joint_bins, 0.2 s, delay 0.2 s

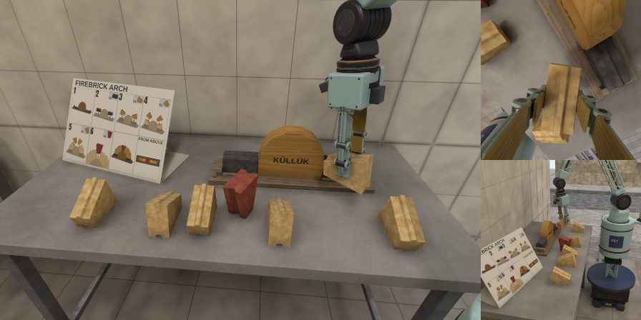R joints 68 24 132 -7 32 -21, 195 -463 138, -12 10 -99, -64 -76 0, 54. Torso joints 20. Camera 432 149 514, 8 -84 -53, -100 -9 0

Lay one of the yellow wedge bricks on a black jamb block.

131 129 122 118 130 102 59 128
